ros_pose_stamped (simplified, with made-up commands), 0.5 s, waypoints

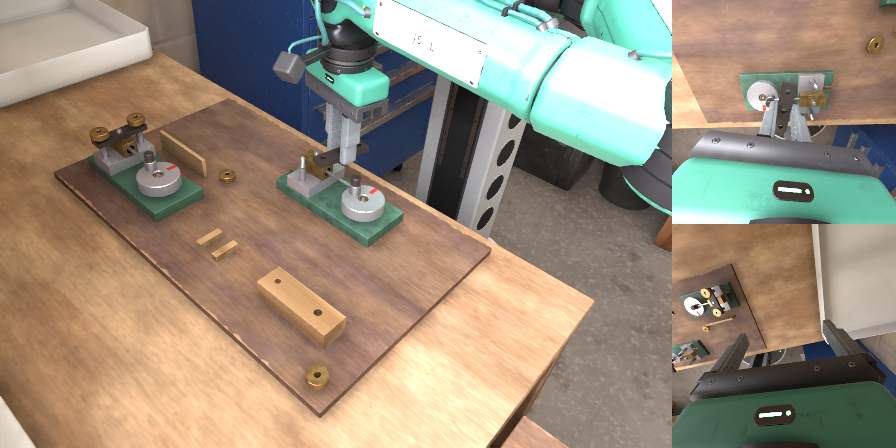R 573 -367 285, 0 0 -100, 0 -100 0, 110. L 420 111 115, 0 1 -100, -14 -99 -1, 19. Camera 849 528 518, -53 -52 -67, -73 68 5
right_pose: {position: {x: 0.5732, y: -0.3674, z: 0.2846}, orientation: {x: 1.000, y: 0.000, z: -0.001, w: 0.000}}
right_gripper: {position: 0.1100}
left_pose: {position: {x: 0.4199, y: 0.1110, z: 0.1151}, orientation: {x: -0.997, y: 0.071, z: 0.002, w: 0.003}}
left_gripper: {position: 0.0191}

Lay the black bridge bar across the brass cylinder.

right_pose: {position: {x: 0.5733, y: -0.3678, z: 0.2844}, orientation: {x: 1.000, y: 0.000, z: -0.001, w: 0.000}}
left_pose: {position: {x: 0.4169, y: 0.0610, z: 0.1099}, orientation: {x: -0.999, y: -0.035, z: 0.001, w: 0.001}}
left_gripper: {position: 0.0000}
